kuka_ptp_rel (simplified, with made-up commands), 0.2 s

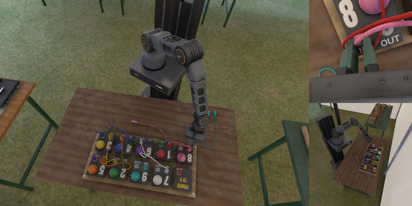R joints -64 58 93 109 -25 -64, 362 453 67, 50 12 -86, 22 -97 0, 13. Torso joints 563. Base. Camera 785 444 1058, -46 -27 -84, -54 84 3

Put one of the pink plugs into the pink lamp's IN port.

PTP_REL {A1 -0.10, A2 -0.68, A3 0.45, A4 0.28, A5 0.03, A6 -0.14}
GRIP(8.5)
